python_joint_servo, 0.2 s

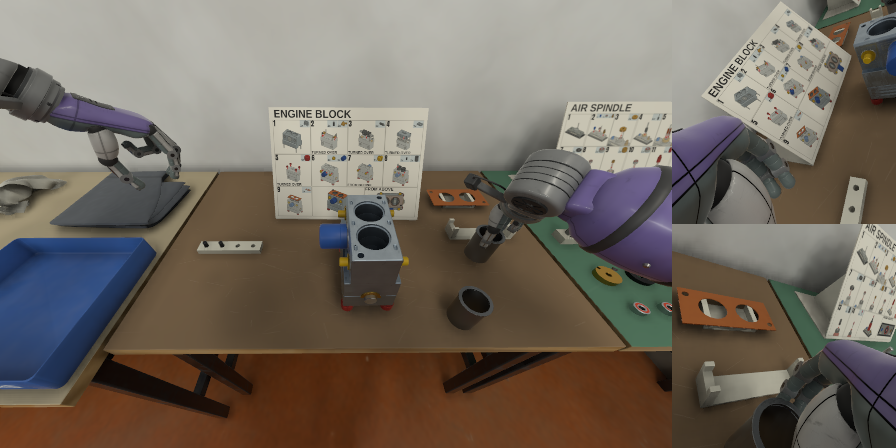R joints 94 67 -70 115 42 -92 90, 518 -344 895, 0 0 -100, 71 -71 0, 47, tips 15 15 124, 24 78 125, 6 77 125, -10 41 59. L joints 101 69 -47 94 98 -81 -21, 526 323 1042, -1 0 -100, -71 70 0, 38, tips 15 -20 124, 24 -73 125, 6 -73 125, -10 -40 66. Torso joints 383. Base. Head 0 45. Camera 183 0 1264, 71 0 -71, 0 -100 0
right.servo_j([1.648, 1.161, -1.217, 2.002, 0.742, -1.603, 1.578])
right.gripper.move(0.047)
right.move_thumb(0.015, 0.015, 0.124)
right.move_index(0.024, 0.078, 0.125)
right.move_middle(0.006, 0.077, 0.125)
right.move_ring(-0.010, 0.041, 0.059)
left.servo_j([1.758, 1.197, -0.828, 1.638, 1.712, -1.410, -0.366])
left.gripper.move(0.038)
left.move_thumb(0.015, -0.020, 0.124)
left.move_index(0.024, -0.073, 0.125)
left.move_middle(0.006, -0.073, 0.125)
left.move_ring(-0.010, -0.040, 0.066)
torso.move(0.383)
base.move(0.000, 0.000, 0.000)
head.move(0.000, 0.785)

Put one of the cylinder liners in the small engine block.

right.servo_j([1.652, 1.162, -1.213, 2.003, 0.747, -1.608, 1.573])
right.gripper.move(0.032)
right.move_thumb(0.017, 0.044, 0.118)
right.move_index(0.022, 0.061, 0.122)
right.move_middle(0.005, 0.062, 0.121)
right.move_ring(-0.010, 0.041, 0.058)
left.move_thumb(0.015, -0.021, 0.124)
left.move_ring(-0.010, -0.040, 0.067)
head.move(0.000, 0.783)
